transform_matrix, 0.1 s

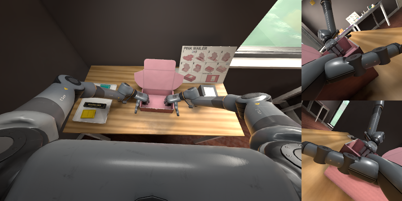R 478 -116 800, -2 28 -96, -6 96 28, 13, tips 122 4 49, 23 33 95, 6 35 93, -12 32 90. L 481 61 801, -4 -22 -98, 9 97 -22, 10, tips 121 -7 54, 23 -32 97, 6 -34 94, -12 -32 91. Base. Head 3 61. Camera 111 2 1541, 48 2 -88, 4 -100 0
right matrix: -0.998 -0.061 -0.019 0.478 -0.064 0.957 0.283 -0.116 0.001 0.284 -0.959 0.800; gripper: 0.013; thumb: 0.122 0.004 0.049; index: 0.023 0.033 0.095; middle: 0.006 0.035 0.093; ring: -0.012 0.032 0.090
left matrix: -0.995 0.091 -0.037 0.481 0.097 0.971 -0.219 0.061 0.016 -0.221 -0.975 0.801; gripper: 0.010; thumb: 0.121 -0.007 0.054; index: 0.023 -0.032 0.097; middle: 0.006 -0.034 0.094; ring: -0.012 -0.032 0.091
base: 0.000 0.000 0.000
head: 0.044 1.070

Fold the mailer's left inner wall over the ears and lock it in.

right matrix: -0.998 -0.059 -0.026 0.477 -0.064 0.952 0.299 -0.115 0.008 0.300 -0.954 0.789; middle: 0.006 0.036 0.094; ring: -0.012 0.032 0.091
left matrix: -0.997 0.073 -0.040 0.483 0.080 0.975 -0.207 0.067 0.024 -0.209 -0.978 0.796; gripper: 0.007; index: 0.023 -0.027 0.090; middle: 0.006 -0.035 0.094; ring: -0.012 -0.028 0.086
